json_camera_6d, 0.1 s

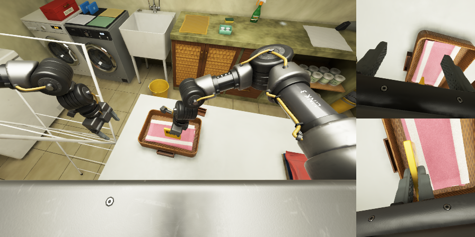R -23 64 669, -25 46 85, 25 -82 51, 9. L -304 43 596, 13 55 83, 20 -83 52, 90. Base. Head 0 58. Camera 791, 0 -53 -85
{"right": {"position": [-0.023, 0.064, 0.669], "rotation": [-0.936, -0.338, -0.094, 0.246, -0.823, 0.512], "gripper": 0.009}, "left": {"position": [-0.304, 0.043, 0.596], "rotation": [-0.969, -0.100, 0.224, 0.205, -0.831, 0.517], "gripper": 0.090}, "base": [0.000, 0.000, 0.000], "head": [-0.001, 1.012]}

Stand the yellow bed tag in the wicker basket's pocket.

{"right": {"position": [-0.051, 0.096, 0.649], "rotation": [-0.940, -0.325, -0.102, 0.230, -0.826, 0.515], "gripper": 0.007}, "left": {"position": [-0.304, 0.043, 0.596], "rotation": [-0.970, -0.100, 0.224, 0.205, -0.831, 0.517], "gripper": 0.090}, "base": [0.000, 0.000, 0.000], "head": [-0.001, 1.012]}
